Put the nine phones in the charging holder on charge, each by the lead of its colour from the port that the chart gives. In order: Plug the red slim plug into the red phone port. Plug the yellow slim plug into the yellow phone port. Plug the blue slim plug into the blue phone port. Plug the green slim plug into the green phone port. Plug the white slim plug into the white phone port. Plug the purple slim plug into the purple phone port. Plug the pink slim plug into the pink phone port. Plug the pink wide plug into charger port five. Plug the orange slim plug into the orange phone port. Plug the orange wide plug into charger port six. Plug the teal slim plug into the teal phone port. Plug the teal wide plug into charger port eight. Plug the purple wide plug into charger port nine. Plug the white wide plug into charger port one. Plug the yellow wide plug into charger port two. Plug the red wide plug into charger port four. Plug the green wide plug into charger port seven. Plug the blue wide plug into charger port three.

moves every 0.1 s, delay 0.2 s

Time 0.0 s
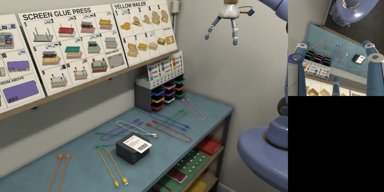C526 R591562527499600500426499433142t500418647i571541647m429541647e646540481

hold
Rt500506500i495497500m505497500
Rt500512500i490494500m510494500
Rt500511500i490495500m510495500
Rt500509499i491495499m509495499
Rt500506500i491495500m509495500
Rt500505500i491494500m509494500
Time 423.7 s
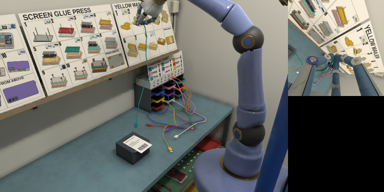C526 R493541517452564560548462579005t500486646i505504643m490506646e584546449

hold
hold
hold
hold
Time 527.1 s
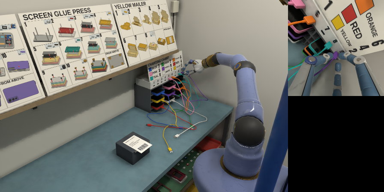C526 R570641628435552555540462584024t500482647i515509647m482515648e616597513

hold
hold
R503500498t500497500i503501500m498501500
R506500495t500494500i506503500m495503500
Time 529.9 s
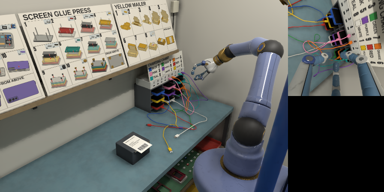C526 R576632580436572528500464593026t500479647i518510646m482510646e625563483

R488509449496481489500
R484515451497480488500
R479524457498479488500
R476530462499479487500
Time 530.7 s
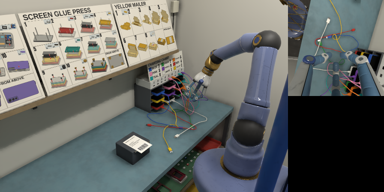C526 R561650539460591493438479576025t500479647i518510646m482510646e611555476

R474534466505480488500
R475533466506480489500
R478530470506483490500
R482525475506486492500
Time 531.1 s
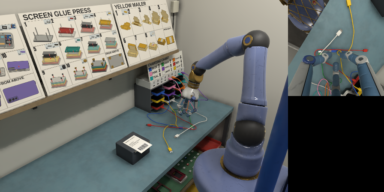C526 R549666524481598490415489551025t500479647i518510646m482510646e601555479

R486519480505489495500
R491513486503492496500
R496506493
R498501498501499500500
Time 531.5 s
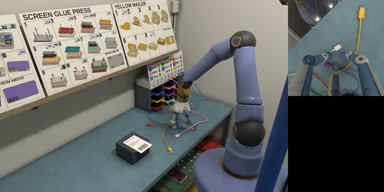C526 R542676514493600495406496533025t500479647i518510646m482510646e591556481

hold
R500500500500500500500
hold
hold
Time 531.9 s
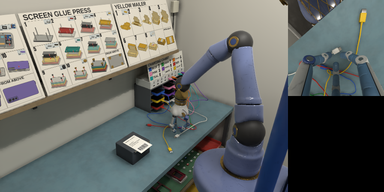C526 R541677512495600496405496530025t500479647i518510646m482510646e591556481

hold
hold
R500507497502501498500
R500514495504501496500
R499515496
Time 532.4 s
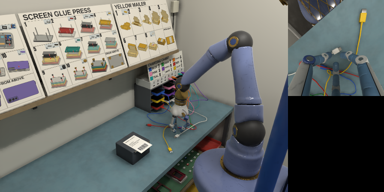C526 R541679512496600497405497531025t500479647i518510646m482510646e589556481

R500512498
R500509499
R500508500
Ri501501501
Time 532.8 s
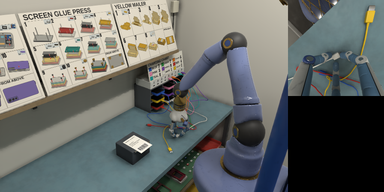C526 R541684511498600499405499531024t500479647i517509645m482510646e586558483

hold
hold
hold
hold
hold
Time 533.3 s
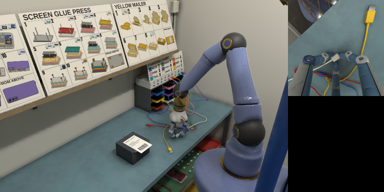C526 R541684511498600499405498531024t500479647i517509645m482510646e586558483

R501503500
Rt500504498i499500500m504498498
R501503499i498499500m506497498
Rm504498498
R501502500t500502499m503498499
Rt500502500
Ri499498500
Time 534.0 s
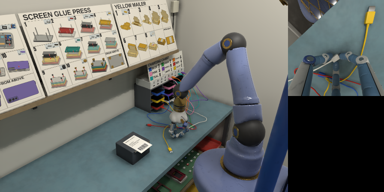C526 R541685510498600499405498531019t500482645i515510644m486508645e586558483

hold
Rt500502499
Ri498498500
hold
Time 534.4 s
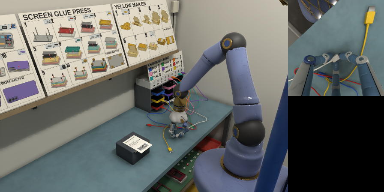C526 R541685510498600499405498531019t500483645i515510644m486508645e586558483

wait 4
Rt500501500i500499501m502499500
R501502500i501499501m501500500
Rt500500501
hold
Ri502500502
hold
R501502500499500500500t500502499i500499501m502499499
R502502500495502504500t500504498i498498500m504498498
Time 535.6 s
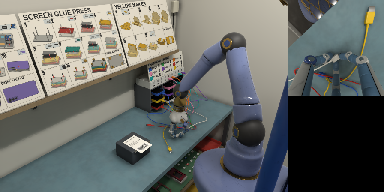C526 R541685510498600499405498531019t500482647i515510644m485509646e586558483

R502501500492505509500i498497500m504497498
R501500499493512510500
R498499497495520508500i499499500
R497499496497521505500m502497499
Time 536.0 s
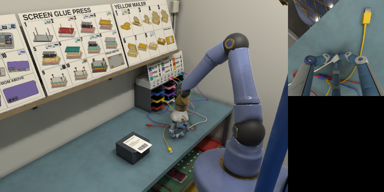C526 R541685510489599492408493538017t500484646i514508644m486509645e593560486

R499500496499517502500i499500500m503496499
R499500498500510500500
hold
Ri501500501m502497499
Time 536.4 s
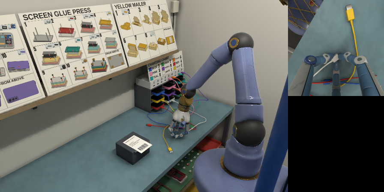C526 R540684509481598493422489562016t500484646i513507644m487509646e593558484

hold
R501500500499500501500t500502499
R501500500497500505500m501497499
R502501500496500510500t500501500i501501500
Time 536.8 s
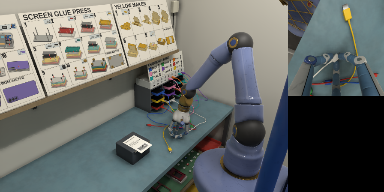C526 R540684509481598493423489563016t500484646i514507645m487509646e593558484

R503501500493500516500m500498499e549519521
R503502500491499521500
R503503502490499524500t500500501i501501500
R503503502490500525500m500498500
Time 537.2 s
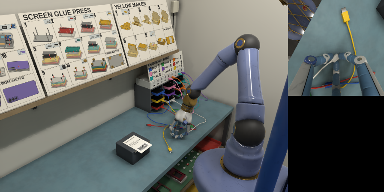C526 R540684509463592485425481564017t500484646i514508645m486509646e612566492

R502503502490501524500t500499501i501501501
R502504501491500524500
R502503501492500522500t500498500
R501503501493500518500
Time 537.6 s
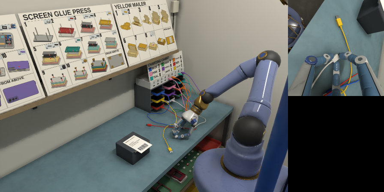C526 R541684509431567472437463568018t500485646i516509646m485510646e641590498

R500503500495500514500
R501503500496500510500
R500502500498500505500
hold
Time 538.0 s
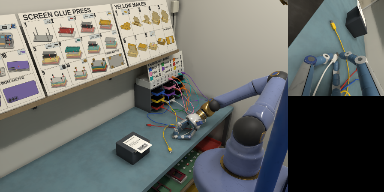C526 R542684509419549468445456571019t500483646i516509646m486510646e653609497

hold
Rt500501500i499499499m501496499
R499501499t500504499i495497497m505494497
R499498499t500507497i491495495m509491494
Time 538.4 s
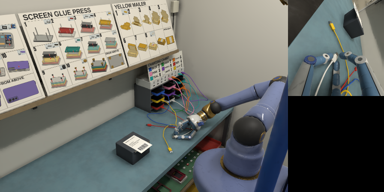C526 R542684509418547468446455572018t500483646i515509646m487509646e653610496

R499494499
R500489500t500505498i498499499m504494497
R500486500t500502499i504502502m500495499
R500491499t500503499
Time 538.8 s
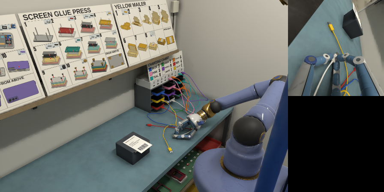C526 R542681509418547468446456572011t500484646i508505642m488509645e653607496

hold
Rt500503499
hold
hold
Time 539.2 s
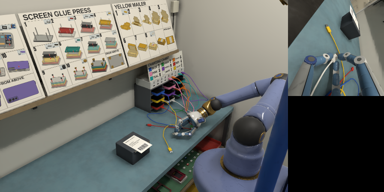C526 R542679509418547467446456572015t500483646i512507644m486508646e653606495

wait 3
R500499500e495492501
Re485478504
Re477469506
Re471468507
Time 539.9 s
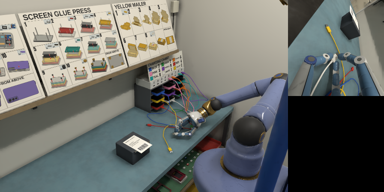C526 R542679509418547467446456572015t500483646i512507644m486508646e650601496

Re468468506
R499499500499500500500e465470506
Re462472505
Re459474504
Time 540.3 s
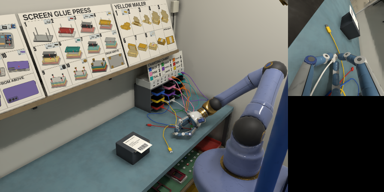C526 R542679509418547467446456572015t500483646i512507644m486508646e637587499

Re457477503
R499499501500501500500e455480503
Re454484502
Re464490501
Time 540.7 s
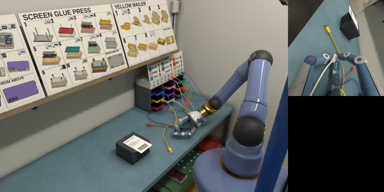C526 R542679509418547467446456572015t500483646i512507644m486508646e618577500

Rt500504498i499500500
Rt500504499i500500501
hold
R500500500
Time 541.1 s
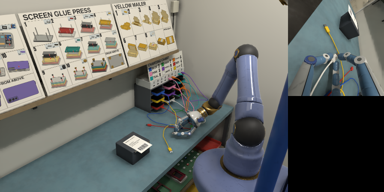C526 R542679509418547467446456572015t500483646i512507644m486508646e609574501

R500498501501501500500
R499492506501504499500
R497484511500509498500
R495474518500514496500
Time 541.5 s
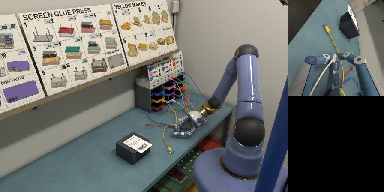C526 R542678510418548469447456572015t500483646i512507645m486508646e609573499

R494467523500518494500
R492465527500520494500
R492467529499521495500t500504498i499499499m504496498
R492470533499521496500t500505497i498499498m505495497
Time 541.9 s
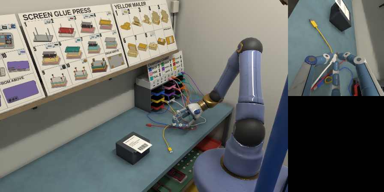C526 R539664521417555491465460585015t500483646i512507645m486508646e605560486

R491474535499522497500t500506497i497498498m506494497
R490477537499522498500t500506497i496498498m507493496
R490479539500522498500t500507497i496498498
R489480540499522498500m508492496
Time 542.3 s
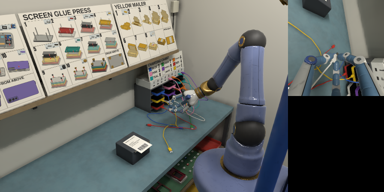C526 R536654535420559514488463592013t500484646i510506643m487508646e600553476

R489481540499522499500
R489481540499521499500
R488483539499520498500
R485488534500516499500m506491495
